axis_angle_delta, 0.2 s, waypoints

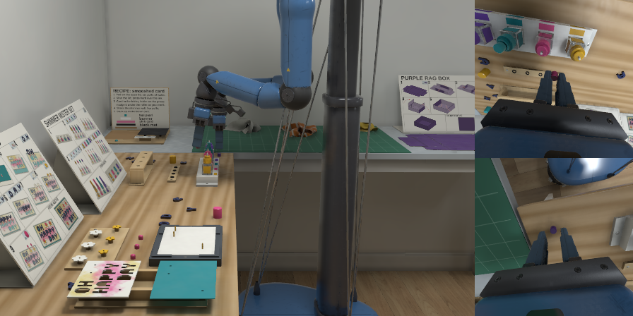R 302 -288 46, 0 0 -100, -1 100 0, 27. L 368 48 127, 18 0 -98, 4 100 1, 13. Base. Camera 250 1958 536, -1 -97 -23, -100 1 1

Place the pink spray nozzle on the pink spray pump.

right position: 0.1 -0.1 -0.1; rotation: -0.98 -0.18 -0.03 0.4
left position: -2.7 -2.2 0.2; rotation: -0.11 0.26 0.96 2.1; gripper: 0.6
base: 0.0 0.0 0.0
